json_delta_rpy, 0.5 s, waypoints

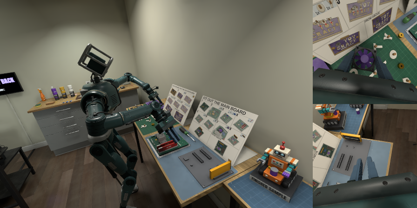R 496 -487 186, 43 -51 -75, -76 -65 1, 14. L 486 206 135, 49 -31 -81, -55 -84 -1, 57. Base. Camera 383 -1113 643, 5 93 -36, 99 -10 -13

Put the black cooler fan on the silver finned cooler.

{"right": {"position": {"x": 0.0, "y": -0.1, "z": -0.2}}, "left": {"position": {"x": -29.4, "y": -199.8, "z": 3.4}, "rotation": {"roll": -0.5, "pitch": 0.0, "yaw": -15.3}, "grip": 0.43}, "base": {"forward": 0.0, "left": -0.1, "turn_left": 0.0}}
